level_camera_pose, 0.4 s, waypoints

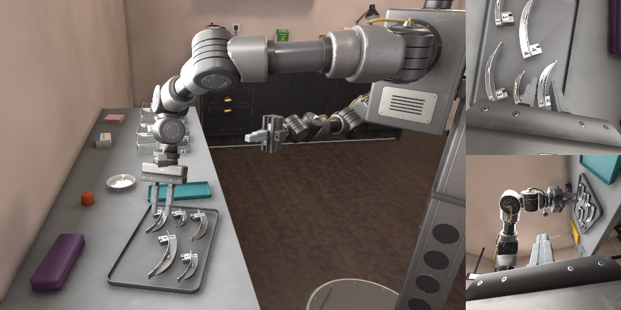R 62 368 931, -75 -8 -65, 0 99 -13, 0. L -171 505 749, -6 91 -41, -99 0 16, 26. Camera 553, 1 41 91, 100 -3 0
R516592483425492435500599487000 L457626437494591459401500516026

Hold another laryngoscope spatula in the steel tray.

L457629437494591458401500515026
